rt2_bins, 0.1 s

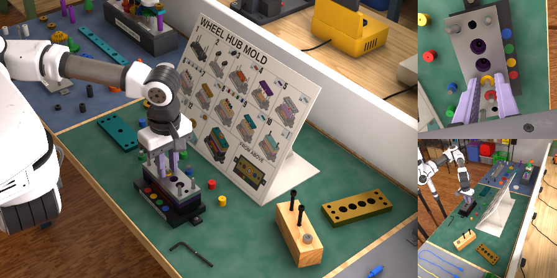R 580 86 963, 0 0 -100, -100 1 0, 21. Base. Camera 56 -748 1861, 47 61 -64, 79 -61 0

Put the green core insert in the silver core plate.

0 128 128 134 129 129 128 206 128 128 128
